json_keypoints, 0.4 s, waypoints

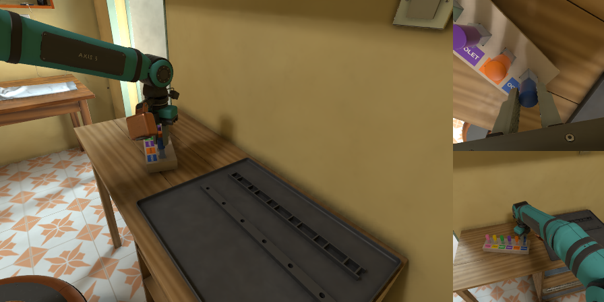R 646 64 870, 0 0 -100, 55 -84 0, 23. Camera 289 -605 1278, 60 61 -51, 73 -68 5
{"arm": {"points": [645.7, 64.3, 990.2, 633.7, 82.2, 870.2, 657.3, 46.0, 870.3]}}

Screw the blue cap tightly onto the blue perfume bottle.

{"arm": {"points": [646.0, 63.4, 989.8, 636.0, 90.8, 869.8, 655.3, 35.9, 869.8]}}
